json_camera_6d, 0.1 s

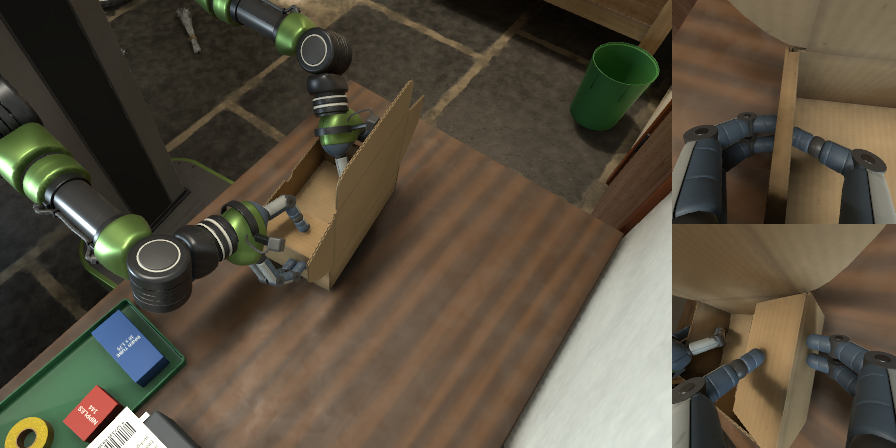R -55 34 765, 65 19 73, -20 98 -7, 43, tips 0 -29 136, 12 31 138, -12 31 138. L 69 -89 904, 55 64 55, -48 77 -42, 6, tips 0 12 128, 12 -12 130, -12 -12 130. Base. Camera 745, 1 -52 -86
{"right": {"position": [-0.055, 0.034, 0.765], "rotation": [0.731, 0.098, -0.675, -0.198, 0.978, -0.072], "gripper": 0.043, "thumb": [0.000, -0.029, 0.136], "index": [0.012, 0.031, 0.138], "middle": [-0.012, 0.031, 0.138]}, "left": {"position": [0.069, -0.089, 0.904], "rotation": [0.688, 0.032, -0.725, -0.478, 0.771, -0.420], "gripper": 0.006, "thumb": [0.000, 0.012, 0.128], "index": [0.012, -0.012, 0.130], "middle": [-0.012, -0.012, 0.130]}, "base": [0.000, 0.000, 0.000]}

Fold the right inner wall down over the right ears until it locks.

{"right": {"position": [-0.046, 0.038, 0.775], "rotation": [0.727, 0.090, -0.681, -0.298, 0.934, -0.195], "gripper": 0.035, "thumb": [0.000, -0.026, 0.134], "index": [0.012, 0.028, 0.136], "middle": [-0.012, 0.028, 0.136]}, "left": {"position": [0.069, -0.086, 0.909], "rotation": [0.683, 0.029, -0.730, -0.480, 0.771, -0.419], "gripper": 0.004, "thumb": [0.000, 0.011, 0.129], "index": [0.012, -0.011, 0.130], "middle": [-0.012, -0.010, 0.130]}, "base": [0.000, 0.000, 0.000]}
